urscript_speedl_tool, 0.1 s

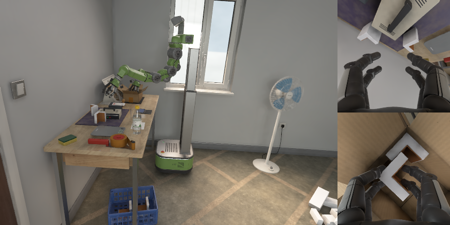R -375 562 2207, -29 92 -27, -67 1 74, 32, tips 19 -24 146, 18 24 146, -18 24 146, -18 -24 146. L -499 435 1648, -53 79 -32, 62 11 -78, 58, tips 18 37 147, 18 -37 147, -18 -37 147, -18 37 147. Base. Camera 657, 2 33 95, 100 -6 0

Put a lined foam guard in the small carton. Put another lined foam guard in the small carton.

speedl(in_tool([-0.019, -0.001, 0.040, 0.00, 0.00, 0.00]), a=5) # right
rq_move(220) # right
set_thumb([0.000, 0.000, 0.000]) # right
set_index([0.000, 0.000, 0.000]) # right
set_middle([0.000, 0.000, 0.000]) # right
set_ring([0.000, 0.000, 0.000]) # right
speedl(in_tool([0.000, 0.000, 0.000, 0.00, 0.00, 0.00]), a=5) # left
rq_move(138) # left
set_thumb([0.000, 0.000, 0.000]) # left
set_index([0.000, 0.000, 0.000]) # left
set_middle([0.000, 0.000, 0.000]) # left
set_ring([0.000, 0.000, 0.000]) # left
set_base([0.000, 0.000, 0.00])
